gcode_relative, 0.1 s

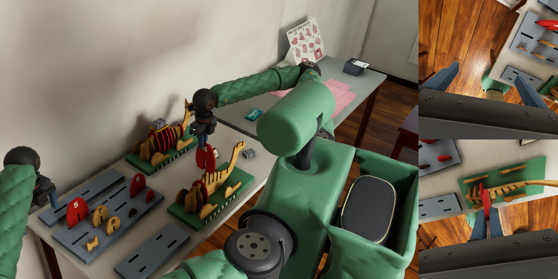R 518 -328 316, 0 0 -100, -19 -98 0, 7. L 719 307 382, 0 0 -100, 0 -100 0, 110. Base. Camera -81 812 1296, 36 -72 -59, -88 -47 4

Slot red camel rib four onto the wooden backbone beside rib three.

T1 G91 G1 X0.2 Y-0.5 Z-3.8 A0.0 B0.0 C0.0 S0.1
T2 G91 G1 X-0.5 Y0.2 Z0.3
